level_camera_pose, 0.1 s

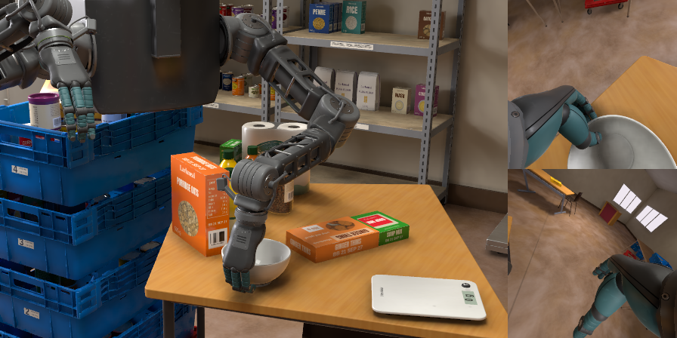R -306 323 1288, 0 100 0, 49 0 -87, 96, tips 15 -12 123, 21 106 124, 4 106 125, -13 107 122. L -12 676 1434, 19 83 52, 40 -55 73, 25, tips 15 -27 124, 21 -67 125, 4 -67 126, -12 -68 122. Base. Camera 717, 0 30 96, 100 -1 0
R424581572500600500549500413096t500500500i500500500m500500500r500500500 L497669608519583552540445573025t500500500i500500500m500500500r500500500 B500500500

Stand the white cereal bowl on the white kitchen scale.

L497669608519583552540445574023t500498500i500501500m500503500r500503500
